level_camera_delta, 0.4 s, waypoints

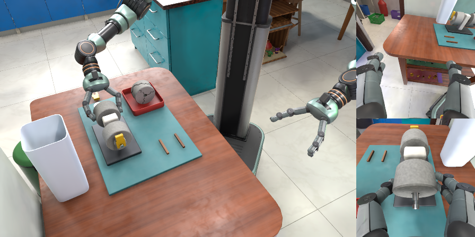R -266 640 707, 34 56 -75, -89 -7 -46, 76, tips 0 -48 146, 12 44 146, -12 44 146. L 329 612 567, -79 44 -43, -50 -4 86, 126, tips 0 75 145, 12 -74 147, -12 -74 147. Base. Camera 731, -2 69 72, 100 3 0

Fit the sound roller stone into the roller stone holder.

R501499498500500500501t500499500i500501500m500501500 L500500500500500500500 B500500501
